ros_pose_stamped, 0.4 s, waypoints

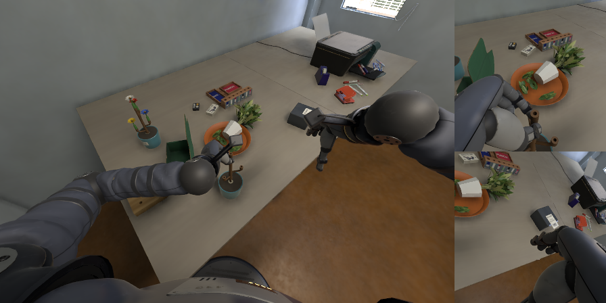R 441 -192 328, 0 0 -100, 100 0 0, 96, tips 15 -12 123, 21 106 124, 4 106 125, -13 107 122, -28 104 102. L 448 38 236, 33 -50 -80, -83 -55 0, 0, tips 15 -37 124, 16 -58 125, 7 -45 63, -10 -43 56, -22 -42 51. Base. Camera 125 9 683, 61 7 -79, 12 -99 0
right_pose: {position: {x: 0.4405, y: -0.1920, z: 0.3283}, orientation: {x: -0.707, y: -0.707, z: 0.000, w: 0.000}}
right_gripper: {position: 0.0960}
right_thumb: {thumb_x: 0.0149, thumb_y: -0.0120, thumb_z: 0.1231}
right_index: {index_x: 0.0211, index_y: 0.1056, index_z: 0.1242}
right_middle: {middle_x: 0.0039, middle_y: 0.1063, middle_z: 0.1253}
right_ring: {ring_x: -0.0125, ring_y: 0.1067, ring_z: 0.1216}
right_little: {little_x: -0.0281, little_y: 0.1044, little_z: 0.1022}
left_pose: {position: {x: 0.4479, y: 0.0384, z: 0.2363}, orientation: {x: 0.836, y: -0.448, z: 0.279, w: 0.149}}
left_gripper: {position: 0.0000}
left_thumb: {thumb_x: 0.0151, thumb_y: -0.0371, thumb_z: 0.1238}
left_index: {index_x: 0.0158, index_y: -0.0582, index_z: 0.1250}
left_middle: {middle_x: 0.0065, middle_y: -0.0448, middle_z: 0.0627}
left_ring: {ring_x: -0.0099, ring_y: -0.0433, ring_z: 0.0557}
left_little: {little_x: -0.0218, little_y: -0.0420, little_z: 0.0509}
base: {forward: 0.0000, left: 0.0000, turn_left: 0.000}

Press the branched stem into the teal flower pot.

right_pose: {position: {x: 0.4405, y: -0.1918, z: 0.3283}, orientation: {x: -0.707, y: -0.707, z: 0.001, w: 0.000}}
left_pose: {position: {x: 0.4503, y: 0.0378, z: 0.2340}, orientation: {x: 0.836, y: -0.448, z: 0.279, w: 0.149}}
left_thumb: {thumb_x: 0.0181, thumb_y: -0.0491, thumb_z: 0.1198}
left_index: {index_x: 0.0178, index_y: -0.0455, index_z: 0.1202}
left_middle: {middle_x: 0.0065, middle_y: -0.0448, middle_z: 0.0626}
left_ring: {ring_x: -0.0100, ring_y: -0.0435, ring_z: 0.0556}
left_little: {little_x: -0.0212, little_y: -0.0412, little_z: 0.0515}
base: {forward: 0.0002, left: 0.0000, turn_left: 0.000}
